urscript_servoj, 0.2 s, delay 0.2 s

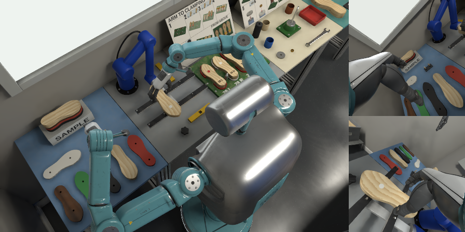R joints 108 20 -100 82 121 -53 -37, 506 17 167, 0 0 -100, 0 100 0, 77, tips 15 1 124, 21 92 125, 4 93 126. L joints 126 86 -77 121 91 -93 35, 399 389 331, 0 0 -100, -100 0 0, 96, tips 15 12 123, 21 -106 124, 4 -106 125. Torso joints 291. Base. Camera -130 463 1345, 37 -31 -88, -64 -77 0
servoj([1.8814, 0.3419, -1.7499, 1.4263, 2.1149, -0.9285, -0.6446]) # right
rq_move(51) # right
set_thumb([0.015, 0.001, 0.124]) # right
set_index([0.021, 0.092, 0.125]) # right
set_middle([0.004, 0.093, 0.126]) # right
servoj([2.1925, 1.5057, -1.3511, 2.1152, 1.5912, -1.6253, 0.6092]) # left
rq_move(0) # left
set_thumb([0.015, 0.012, 0.123]) # left
set_index([0.021, -0.106, 0.124]) # left
set_middle([0.004, -0.106, 0.125]) # left
set_torso([0.291])
set_base([0.000, 0.000, 0.0000])

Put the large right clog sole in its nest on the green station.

servoj([1.8272, 0.3450, -1.7610, 1.4338, 2.0754, -0.8832, -0.6561]) # right
rq_move(96) # right
set_thumb([0.015, 0.010, 0.124]) # right
set_index([0.021, 0.083, 0.125]) # right
set_middle([0.004, 0.084, 0.126]) # right
set_base([0.000, 0.000, -0.0001])
